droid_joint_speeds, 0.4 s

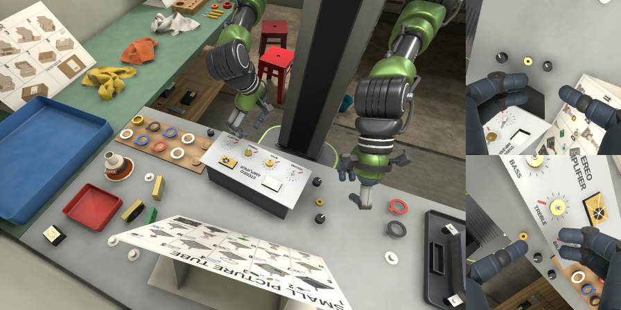R joints -18 3 85 26 -107 40, 441 -48 163, 19 8 -98, 92 -38 15, 34, tips 0 -26 130, 12 25 130, -12 25 131. L joints -2 -7 95 -25 -55 -139, 482 250 166, 0 0 -100, 86 51 0, 34, tips 0 26 129, 12 -25 130, -12 -25 131. Torso joints 834. Base. Camera 854 176 703, -48 -33 -81, -53 85 -4

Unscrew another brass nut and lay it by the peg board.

[0.06, 0.04, -0.07, 0.41, 0.73, 1.61, 0.74, 0.000, 0.000, 0.000, 0.000, 0.000, 0.000, 0.000, 0.000, 0.000, 0.00, 0.00, 0.00, 0.00, 0.00, 0.00, 0.73, 0.000, 0.000, 0.000, 0.000, 0.000, 0.000, 0.000, 0.000, 0.000, 0.000, 0.000, 0.000, 0.000]
